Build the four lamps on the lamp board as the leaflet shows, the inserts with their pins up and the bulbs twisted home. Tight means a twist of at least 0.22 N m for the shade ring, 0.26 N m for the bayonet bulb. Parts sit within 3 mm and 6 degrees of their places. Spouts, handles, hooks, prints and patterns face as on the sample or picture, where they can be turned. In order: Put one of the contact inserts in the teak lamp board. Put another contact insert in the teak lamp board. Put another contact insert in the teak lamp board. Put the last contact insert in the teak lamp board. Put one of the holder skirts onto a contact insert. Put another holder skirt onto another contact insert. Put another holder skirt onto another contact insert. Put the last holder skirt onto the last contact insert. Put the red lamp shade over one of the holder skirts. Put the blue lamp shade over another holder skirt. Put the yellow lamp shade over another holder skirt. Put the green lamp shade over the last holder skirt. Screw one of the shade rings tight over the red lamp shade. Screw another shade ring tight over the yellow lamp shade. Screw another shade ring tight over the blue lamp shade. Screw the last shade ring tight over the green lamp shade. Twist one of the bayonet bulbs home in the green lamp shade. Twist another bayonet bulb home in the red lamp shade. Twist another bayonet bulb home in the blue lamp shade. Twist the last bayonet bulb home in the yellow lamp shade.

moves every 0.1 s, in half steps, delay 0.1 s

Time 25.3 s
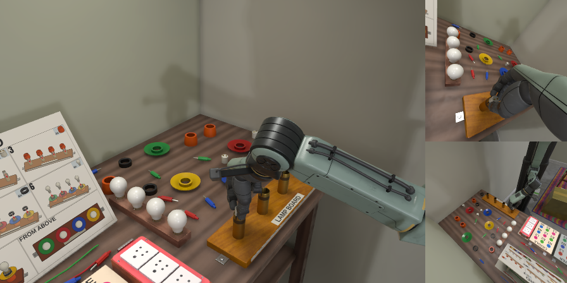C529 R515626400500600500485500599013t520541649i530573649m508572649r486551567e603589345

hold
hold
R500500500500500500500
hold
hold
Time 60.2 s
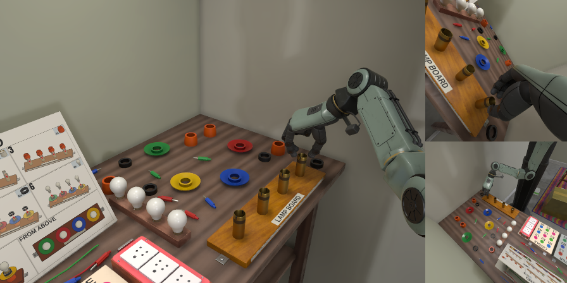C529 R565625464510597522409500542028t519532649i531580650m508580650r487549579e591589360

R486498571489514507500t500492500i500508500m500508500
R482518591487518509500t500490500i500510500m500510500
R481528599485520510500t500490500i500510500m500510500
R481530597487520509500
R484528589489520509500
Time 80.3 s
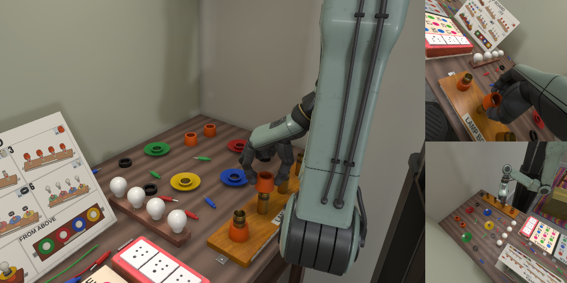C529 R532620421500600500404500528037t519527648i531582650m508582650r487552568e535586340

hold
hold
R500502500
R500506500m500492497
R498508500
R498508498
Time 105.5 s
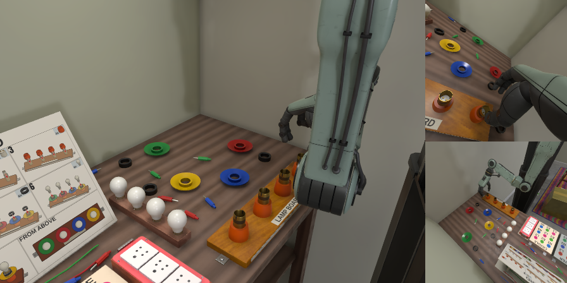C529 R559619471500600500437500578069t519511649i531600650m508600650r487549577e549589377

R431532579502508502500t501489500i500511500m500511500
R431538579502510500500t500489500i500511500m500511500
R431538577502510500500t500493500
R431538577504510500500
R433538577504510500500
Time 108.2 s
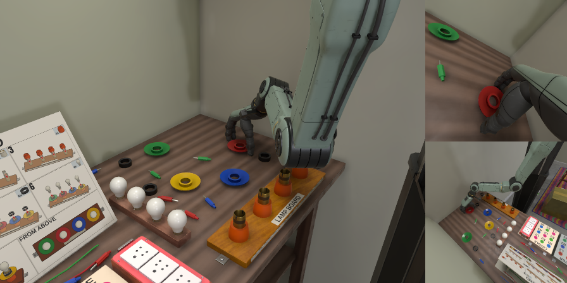C529 R525646510499600501452499588101t519495649i531616650m508616650r487548579e544584400

R500508498
R500500500500500500500t500501500m500501500
hold
hold
hold
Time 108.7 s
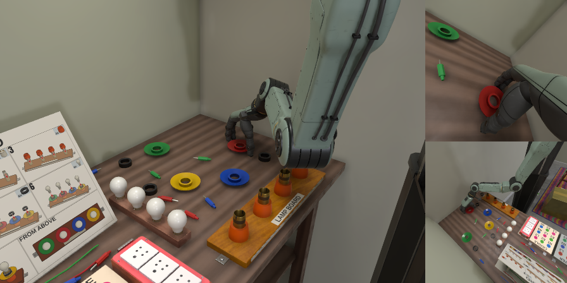C529 R525646510499600501452498588101t519496649i531616650m508616650r487548579e545584400

hold
hold
Ri500501500
R498500498t500503500i500498500m500496500
R498498498t500505500i500496500m500495500
Rm500495500
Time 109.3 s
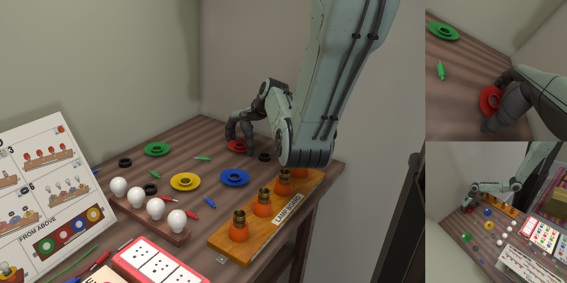C529 R525646510499600501452498588095t520499649i531613650m508613650r487548579e544584399

Rt500504500i500497500m500495500
Rt500504500i500497500m500495500
Rt500504500i500497500m500495500
Rt500504500i500497500m500495500
Rt500504500i500497500m500495500
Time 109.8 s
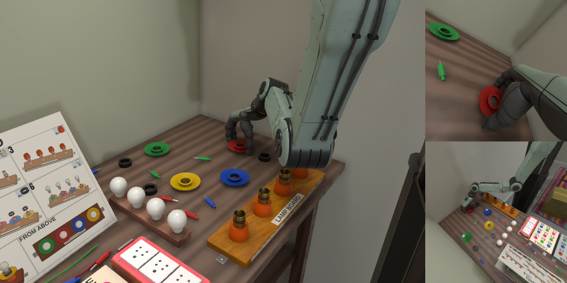C529 R525646510499600501452498588084t520504649i530609650m508606650r487548579e544584399

Rt500499500i500497500m500501500
Ri500497500m500501500
Ri500497500
Ri500501500
R500500500t500504500i500500499m500498500
Rt500509500i500498500m500496499r500501497
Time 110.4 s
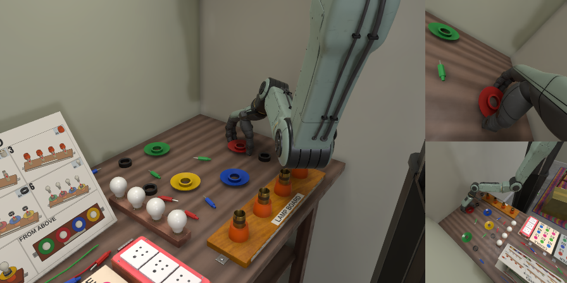C529 R525646510499600501452498588084t520503649i531606650m508607650r487548579e544584399

Rt500511500i500496500m500495499r500500496
hold
Rt500511500i500494500m500493500r500500497
Ri500493500r500500497
Rr500500497
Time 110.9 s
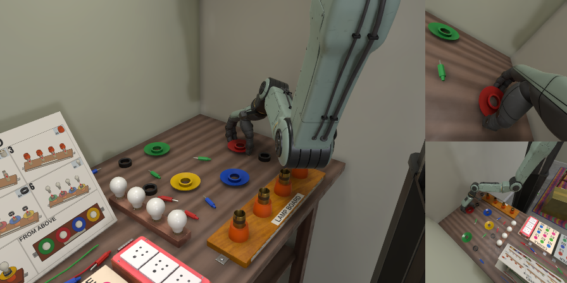C529 R525646510499600501452498588081t520506649i531605650m508605650r487549574e544584399

R500496498i499494500r500501497
R500478480r500501497
R503460458
R506456430r500501497
R508462406
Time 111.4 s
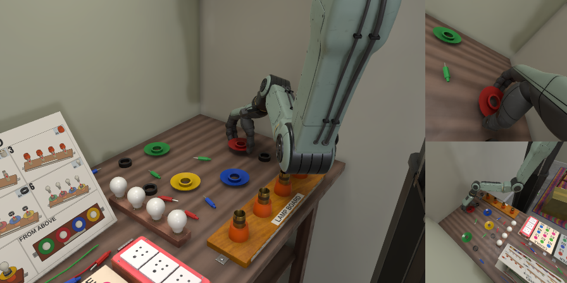C529 R526640504499600502452498588081t520505649i530605650m508605650r487549570e545587390

R507470396
R507472396r499502499
R507472394
R509474394
R509474394
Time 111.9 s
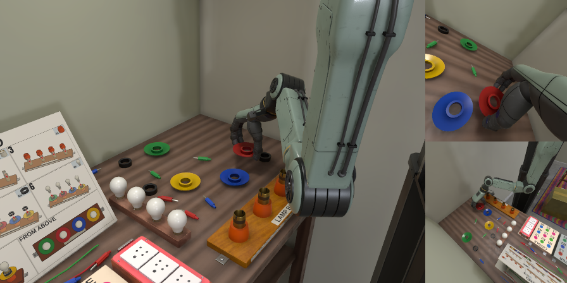C529 R528632475499600502452497588081t520505649i530605650m508605650r486552567e544590362

R507472394
R507472394
R507474394
R507474396
R507474396
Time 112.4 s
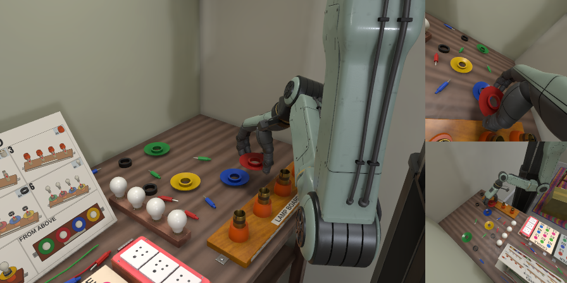C529 R530624446499600502452497588081t520505649i530605650m508605650r486552567e541585334

R507478398
R506484406
R505502434
R502518460
R502516482
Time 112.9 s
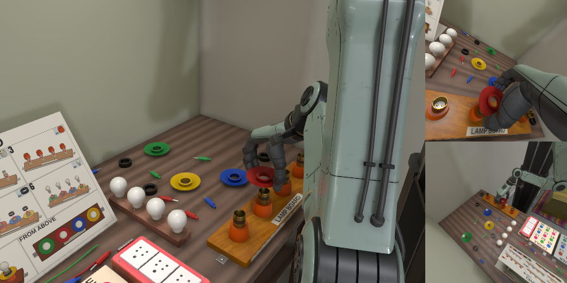C529 R532621423499600502452497588080t520505649i530605650m508605650r486552567e533575314

R501508494
hold
hold
hold
R500502502
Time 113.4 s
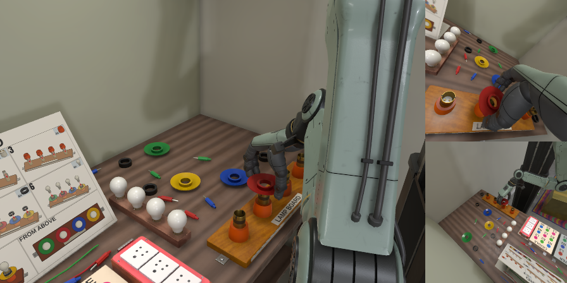C529 R532622421499600502452498588080t520505649i530605650m508605650r486552567e532574313

R500506502
R498510502
R498510500
R500510500
R500510500
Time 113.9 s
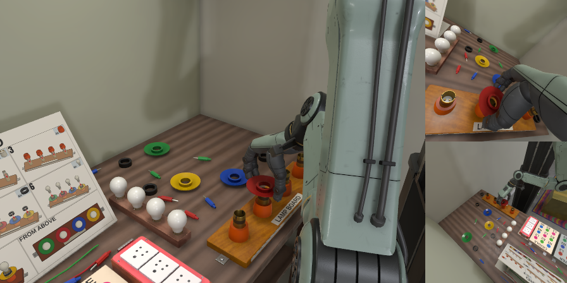C529 R531625422499600501452498588080t520505649i530605650m508605650r486552567e533575313

R500510500
R500512500
R500512500
R500510500
R500510500
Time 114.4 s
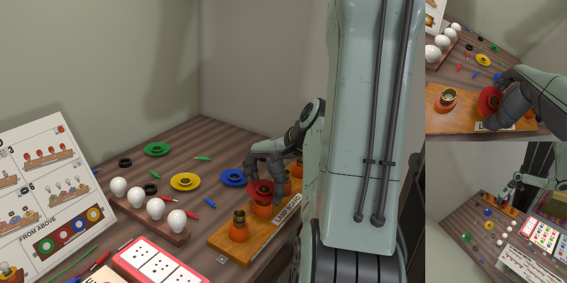C529 R531628422499600501452498588080t520505649i530605650m508605650r486552567e533574313

R500510500
R500510500
R500510500
R500510500
R500512500
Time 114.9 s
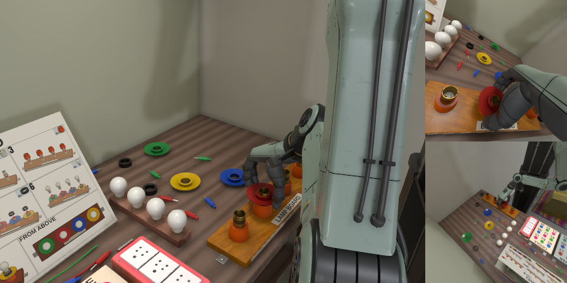C529 R531631422499600501452498588081t520505649i530605650m508605650r486552567e533574313

R500512500
R500510500
R500508500
hold
hold
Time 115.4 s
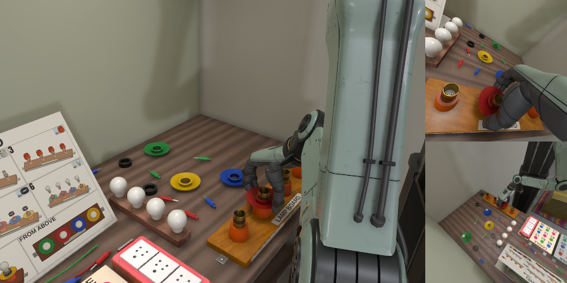C529 R531633422499600501452498588080t520505649i530605650m508605650r486552567e533574313

R500498500t501509500i500496500m500495499
Rt500503500i500498500m500498500
R500498500t500499500i500501500m500501500
hold
Ri500501500m500501500
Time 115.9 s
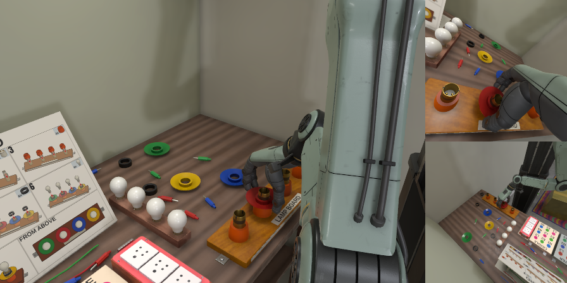C529 R531633422499600501452498588084t520503648i530606650m508606650r486552567e533574313

R500494500t500499500i500501500m500501500
R500472500t500498500i500503500m500503500
R498448504t500494500i500507500m500507500r500499503
R494434521t500492500i500509500m500509500r500499506
R485436543t500495500r500499506
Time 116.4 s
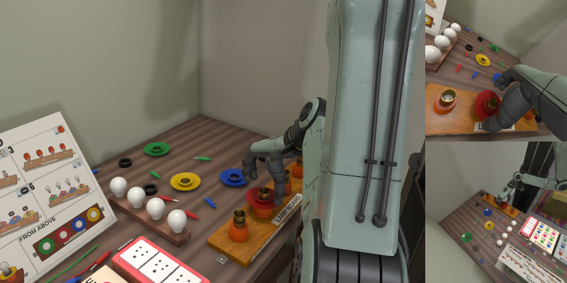C529 R531623423499600502452498588097t519497648i531613650m508613650r486551571e535576314

R477468566t500499500r500499506
R473506584r501498505
R470528591r501498505
R468536589
R469540585
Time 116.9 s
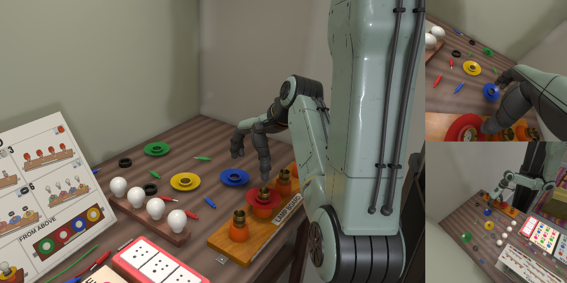C529 R523624445499600501452499588101t519496648i531616650m508616650r487549579e545586337

R473542582
R476550572
R482558556
R491556531
R497544510
